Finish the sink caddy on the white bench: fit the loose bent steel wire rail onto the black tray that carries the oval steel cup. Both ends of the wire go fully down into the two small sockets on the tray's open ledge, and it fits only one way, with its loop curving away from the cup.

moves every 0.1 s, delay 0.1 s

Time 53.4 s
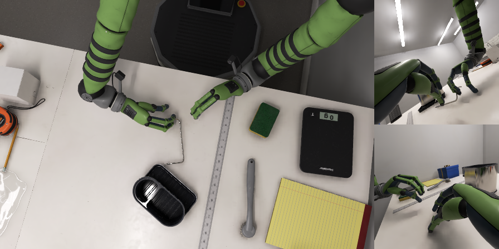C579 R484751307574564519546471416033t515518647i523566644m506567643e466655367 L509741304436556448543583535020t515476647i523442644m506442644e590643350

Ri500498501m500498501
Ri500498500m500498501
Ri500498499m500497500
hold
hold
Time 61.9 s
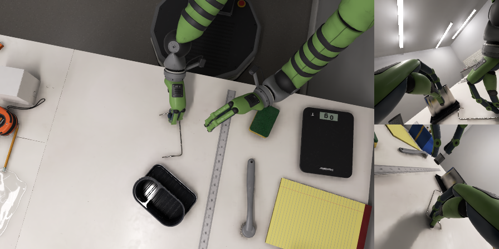C579 R488753306479595477514480403001t515530646i523546644m506547644e539648405 L519723291431556454546583532019t515476647i523442644m506442644e598631357

Rt501508500i499494498m500496499
hold
Rm499496498
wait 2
R498497502500499500500 L497501503
R496495503500496499500e496497497 L494504504
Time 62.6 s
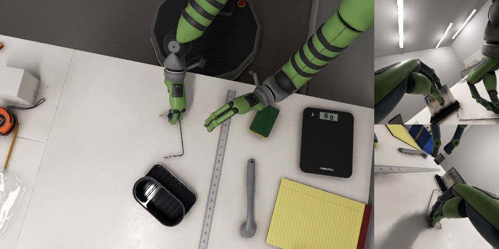C579 R488752306479595477515480403001t514530647i523546644m506547644e539648405 L519723291431556454546583532019t515476647i523442644m506442644e598631357

R491493504501491496500e487492489 L489507507
R486493504501487493500e476487480 L486510508
R483493504502484489500e462481471 L483512510
R482494504503484486500t502510499e452478466 L482513510
R482493503504484484500e444477464 L482513510
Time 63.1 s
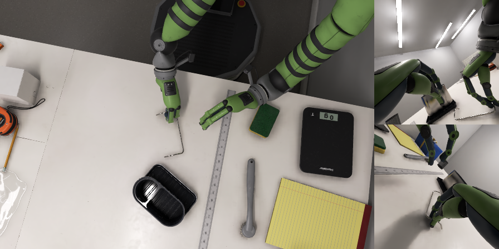C579 R484750307493597477529479407001t515530646i523546644m506547644e530643398 L513728293431556454546583532019t515476647i523442644m506442644e595634355

R482493502506485483500t501511499i498493497e440480464 L482513510
R482493500507486482500t501513499i498492496e438484465 L483512510
R482493499507487482500m500496498e438490467 L483513509
R482493498508487481500e439495469 L482513509
R482494497508488481500m500495497 L482513508
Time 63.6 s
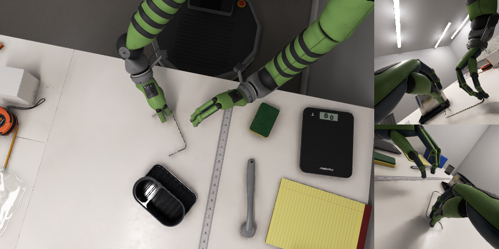C579 R479748307517597485540479411001t515531646i524546644m506547644e508637385 L508732296431556454546583532019t515476647i523442644m506442644e591638352

R483494496510488482500t501508500i498494497m500497498 L482513508
R483495496510489482500t501510500m500496498 L482513508
R485495496510491483500t501508500m500497498 L482513507
R487497496509494485500t501509500 L482513506
R491500497507496488500 L483512504
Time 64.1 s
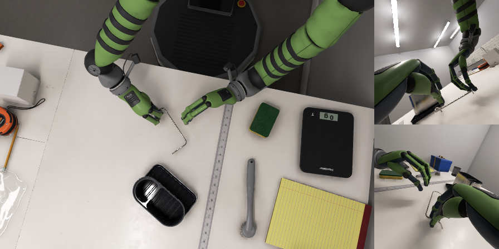C579 R475746306541591502548481414001t515530646i523546644m506547643e488640376 L500738299431556454546583532019t515476647i523442644m506442644e587643350

R494503498505498492500 L485511502
R497503500503499495500 L488509500
R499502500502500497500 L491506500
R500500501 L495503500
L497501500
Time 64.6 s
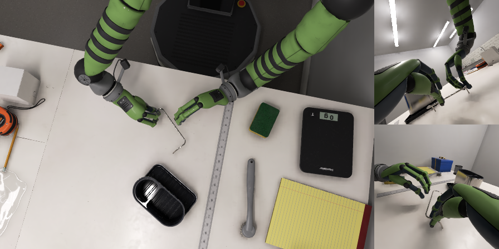C579 R474747305547588507548481414001t515530646i523546644m506547643e482643373 L496742299431556454546583532019t515476647i523442644m506442644e584647348

hold
hold
hold
L498501501
L496504500499499500500
L493507499499498501500
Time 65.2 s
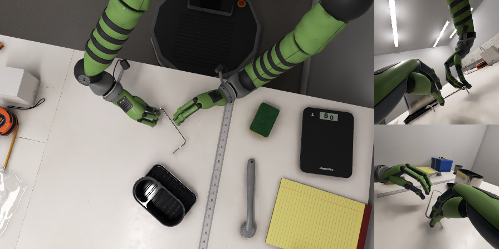C579 R474747306547588507547481414001t515530646i523546644m506547643e482643373 L495742298431556454546583532019t515476647i523442644m506442644e583648347

L491510497499498502500
L490510496499498502500
L491510496499498502500
L492508497
L494505498
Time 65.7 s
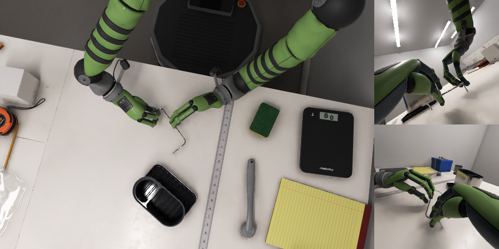C579 R474747305547588507547481414001t515530646i523546644m506547643e482643373 L492746297431554451543584532019t515476647i523442644m506442644e581653346

L496503499500499501500
hold
hold
Lt500498500i500503500m500503500
Lt500496499i500505500m500505500
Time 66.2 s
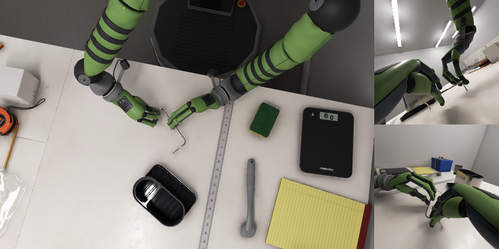C579 R474747306547588507547481414001t515530646i523546644m506547643e482643373 L491747296431553451543585532018t515476647i523442644m506442644e580655345

Li500505500m500505500
Lt500495500i500505500m500505500
Lt500495500i500505500m500505500
Lt500495500i500505500m500505500
Lt500496499i500506500m500505500
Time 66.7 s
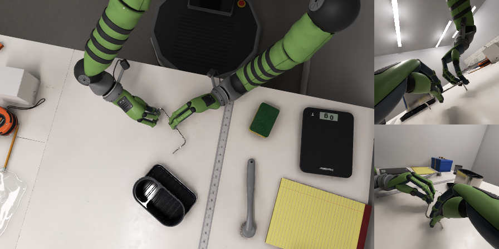C579 R474747306547588507547481414001t515530646i523546644m506547643e482643373 L491747296431553450543585532003t515469646i524451644m506451644e580655345

Lt500499500i499502499m500501499
Lt501491500i498505497m500502498
Lt501484499i497508495m500503497
Lt501482499i498509496m500505498
Li498510496
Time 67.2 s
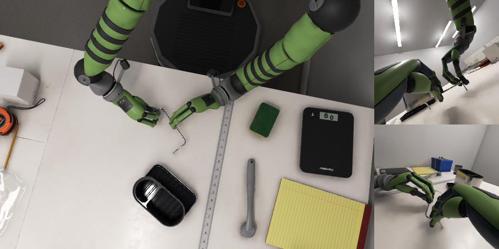C579 R474747306547588507547481414001t515530646i523546644m506547643e482643373 L491747296431553451543585532000t515467646i523452644m506451643e580655345

Lm499506497
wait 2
Rt501504500i499497499m500499500
Rt500499500i500499500m500499500
Ri500501500m500501500
Rt500499500i500502499m500502499
